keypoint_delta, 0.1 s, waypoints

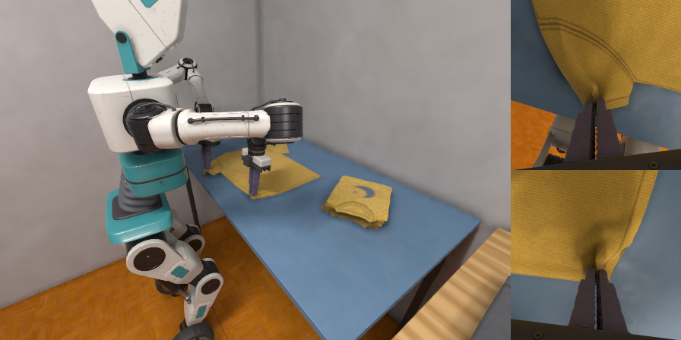R -28 530 751, -11 99 -7, 56 0 -83, 4. L -247 516 948, -9 99 -8, 86 4 -50, 4. Base. Camera 555, -2 50 87, 100 4 0

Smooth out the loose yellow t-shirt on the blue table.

R489505493528501513523501521 L492518491520502522526504513 B500500500
